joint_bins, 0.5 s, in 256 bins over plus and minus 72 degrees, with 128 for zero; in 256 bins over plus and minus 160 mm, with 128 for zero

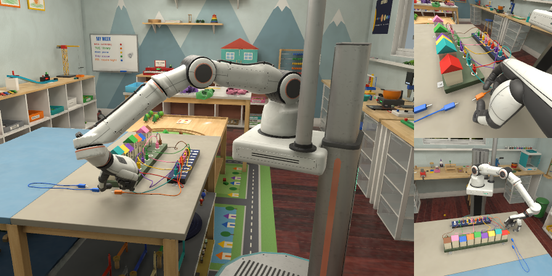R joints -52 73 54 -64 107 151, 560 379 793, 42 -19 -89, -41 -91 1, 17, tips 25 39 155, 24 94 157, 9 62 106, -14 57 94, -31 55 84. Torso joints 576. Base. Camera -274 1303 1338, 43 -86 -28, -89 -45 2

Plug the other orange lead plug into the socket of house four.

128 129 127 128 128 129 32 128 128 128 128 128 128 128 128 128 128 128 128 128 128 128 128 128 128 128
